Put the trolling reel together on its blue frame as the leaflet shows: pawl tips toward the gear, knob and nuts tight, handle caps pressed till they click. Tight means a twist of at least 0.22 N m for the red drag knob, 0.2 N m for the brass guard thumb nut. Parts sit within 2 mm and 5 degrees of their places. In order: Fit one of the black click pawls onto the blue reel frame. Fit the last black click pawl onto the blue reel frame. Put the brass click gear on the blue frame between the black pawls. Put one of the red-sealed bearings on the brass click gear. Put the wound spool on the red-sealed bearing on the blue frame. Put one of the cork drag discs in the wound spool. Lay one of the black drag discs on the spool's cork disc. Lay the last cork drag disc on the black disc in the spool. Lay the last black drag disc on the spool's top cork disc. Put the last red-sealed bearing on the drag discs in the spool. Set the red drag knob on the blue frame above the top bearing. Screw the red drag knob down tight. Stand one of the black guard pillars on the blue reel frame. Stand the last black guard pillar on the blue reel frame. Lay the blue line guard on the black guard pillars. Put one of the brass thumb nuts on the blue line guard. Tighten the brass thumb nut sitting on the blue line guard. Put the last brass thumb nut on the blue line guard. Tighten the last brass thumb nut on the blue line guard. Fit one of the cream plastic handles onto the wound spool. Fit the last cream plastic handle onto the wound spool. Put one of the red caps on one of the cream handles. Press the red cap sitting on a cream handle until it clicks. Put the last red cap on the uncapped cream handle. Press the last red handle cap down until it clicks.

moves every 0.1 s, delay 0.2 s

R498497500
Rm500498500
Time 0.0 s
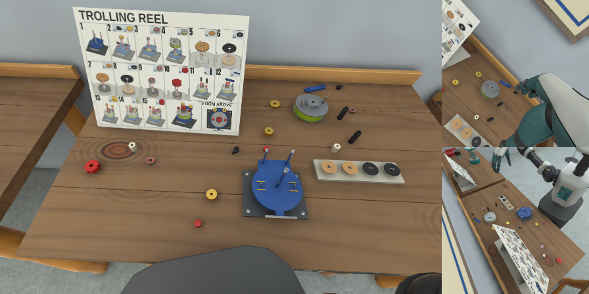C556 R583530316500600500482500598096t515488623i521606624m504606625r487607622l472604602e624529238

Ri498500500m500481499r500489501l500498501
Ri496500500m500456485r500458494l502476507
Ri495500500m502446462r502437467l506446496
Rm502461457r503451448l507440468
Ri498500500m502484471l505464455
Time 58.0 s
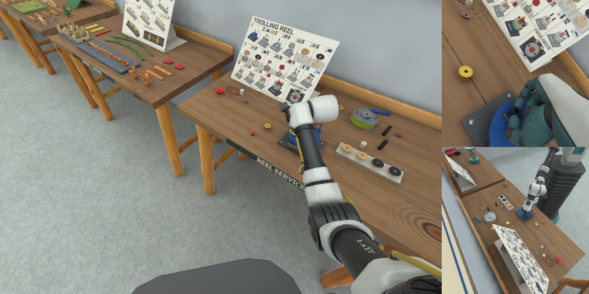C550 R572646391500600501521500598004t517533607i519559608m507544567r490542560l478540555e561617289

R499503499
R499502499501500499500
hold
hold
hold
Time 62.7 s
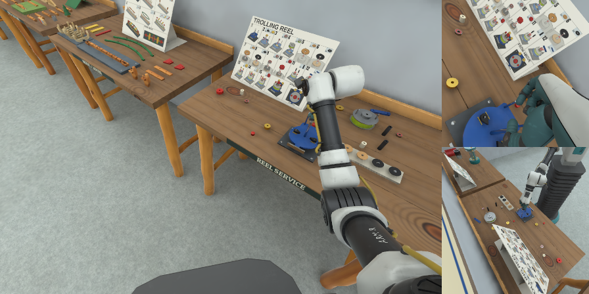C550 R579625391500600499517501598014t517526607i517567608m507544574r490540566l479539560e568610295

R548512497501496500500
R549514497501496500500
R544517497501497500500
R536521497501498500500
R524522498501498500500
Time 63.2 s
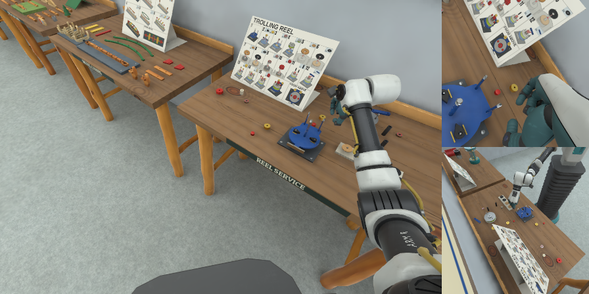C550 R603631390500600499510501599014t517526607i517567608m507544574r490540566l479539560e583604291

R513519498
R504512499
R500505498
hold
hold
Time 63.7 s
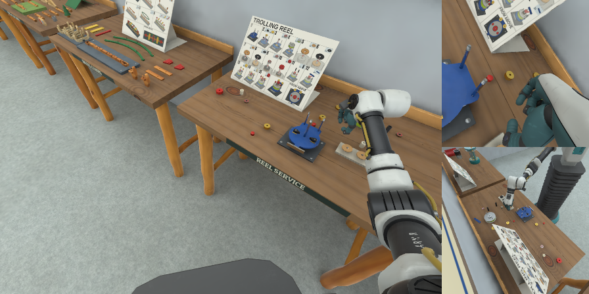C550 R612641390500600500508500600014t517526607i517567608m507544574r490540566l479539560e587602290

hold
B502498500
B508494500
B517488500
B527481500
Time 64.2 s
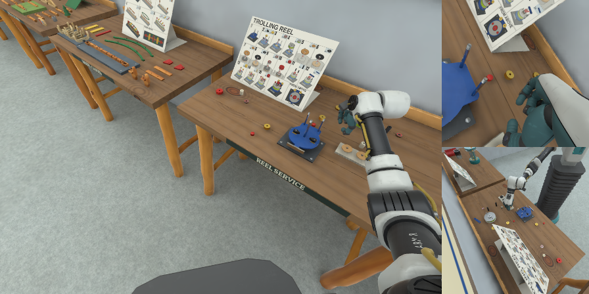C550 R612641390500600500508500600014t517526607i517567608m507544574r490540566l479539560e587602290

B535476500
B540472500
B542469499
B544468499
B545468500
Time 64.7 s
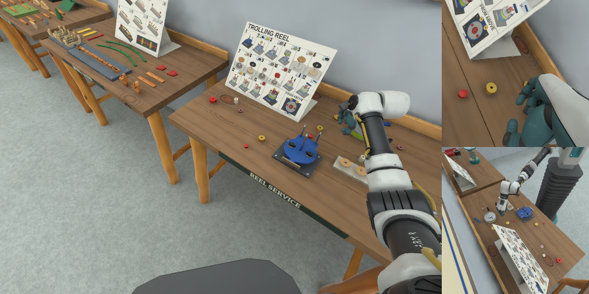C550 R612642390500600500508500600014t517526607i517567608m507544574r490540566l479539560e587602289

B542471500
B537474500
B530478500
B522484500
B514490500
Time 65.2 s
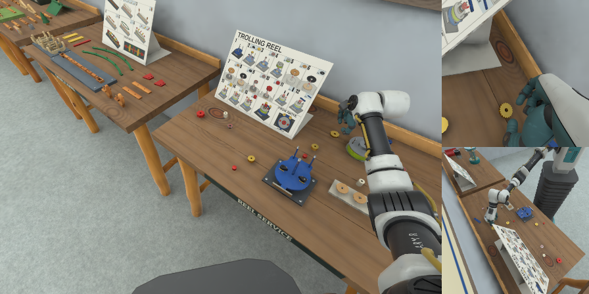C551 R611642389500600500508500600014t517526607i517567608m507544574r490540566l479539560e587602287

hold
hold
hold
hold
hold
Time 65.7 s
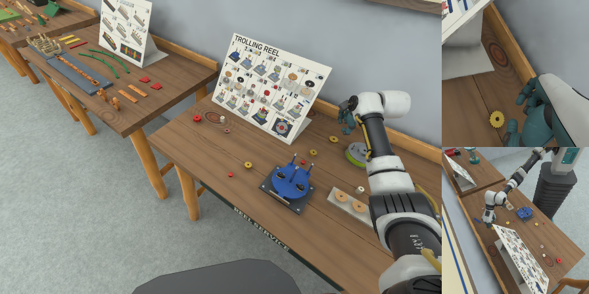C550 R612641389500600500508500600014t517526607i517567608m507544574r490540566l479539560e588603289

hold
hold
hold
hold
hold
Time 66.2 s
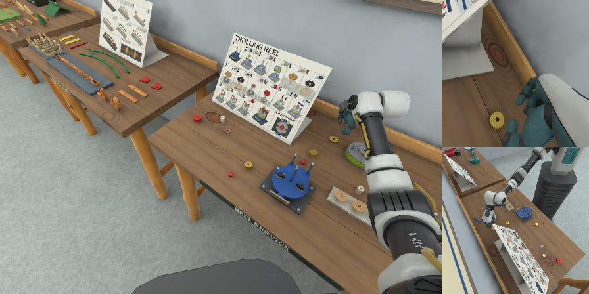C550 R612641390500600500508500600014t517526607i517567608m507544574r490540566l479539560e587602290

R499504499t500498500i500502500
R499511499t499491500i499509500
R499519499
R500522499
R500520498
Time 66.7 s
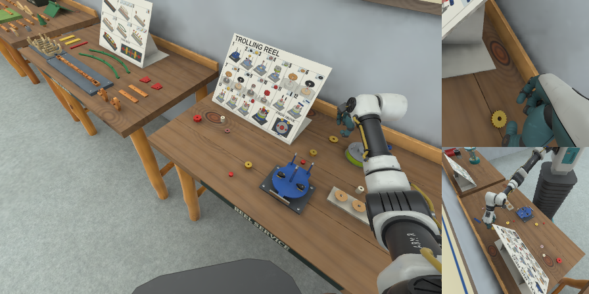C550 R612646390500600500508500600025t517519607i516574608m507544574r490540566l479539560e586603290

R499514498
R499506498
hold
hold
R500505499
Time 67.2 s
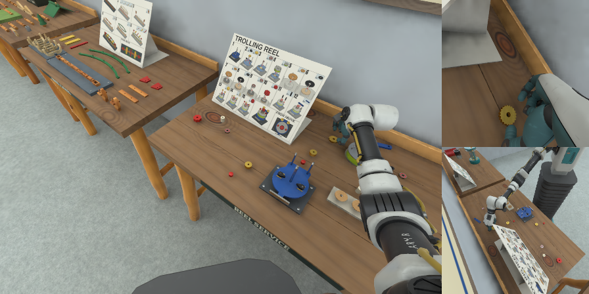C550 R612653390500600500508500600027t516518607i516576608m507544574r490540566l479539560e584605290

R500513500500499499500
R499515500
R499510499
R499506499
R499504498
hold
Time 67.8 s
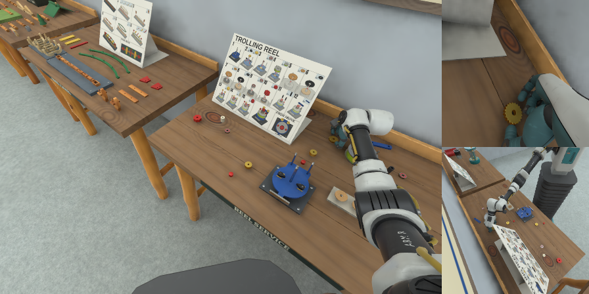C550 R612659390500600500507500600027t516518607i516576608m507544574r490540566l479539560e582605291

hold
hold
Rt500505500i500495500
hold
Ri501495500
Ri500495500
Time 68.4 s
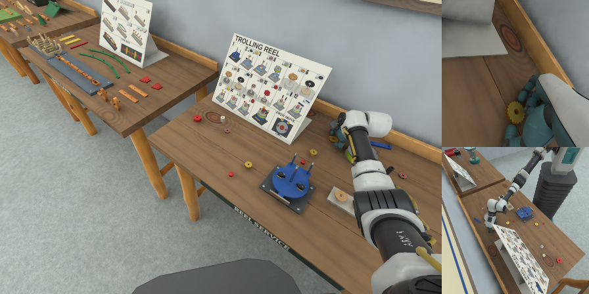C550 R612660390500600500507500600026t516519607i516575608m507544574r490540566l479539560e582605292

Ri500495500
Rt500501500i500495501
Rt500500499i500499500
Rt500503499i500498499m500500497r500500498l500500498
Rr500500497
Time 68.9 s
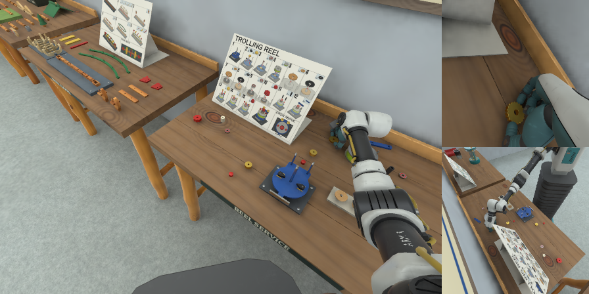C550 R612660390500600500507500600019t516522607i517568608m507544574r490540566l479539560e582605292

Rt501505499i501496499m500500497r500500497l501500497
Rm500500497r500500497
Rm500500497r500500497l501500498
Rm500500497r500500497l500500498
hold
R499497499m500500497r500501498l500500498
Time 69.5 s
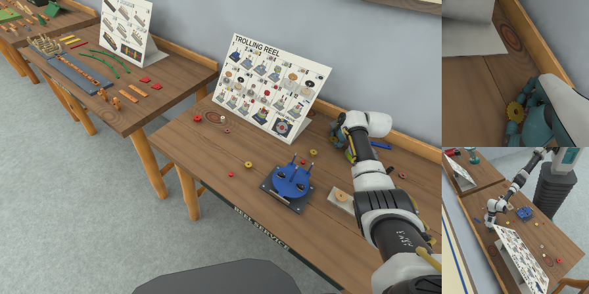C550 R612660390500600500507500600017t517524606i517569607m507544569r490540561l479540556e582605292

R499496499
R499493499
R499489499m500501499r499501499l500501499
R497482497500498500500
R493474493500494501500
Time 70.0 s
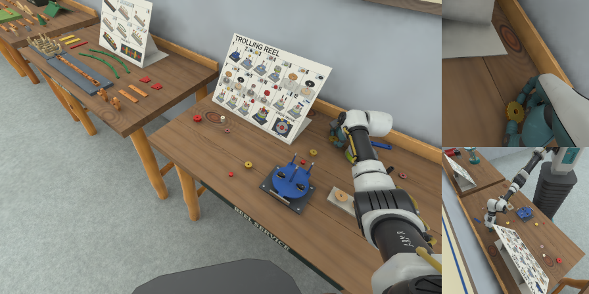C550 R612659390500600500507500600017t517524606i517569608m507544565r491541559l479540553e582605292

R488468488500490501500i500495498r500501499l500501499
R483466482500485500500
R478467479500482500500
R476470477500480500500
R476474478499480501500
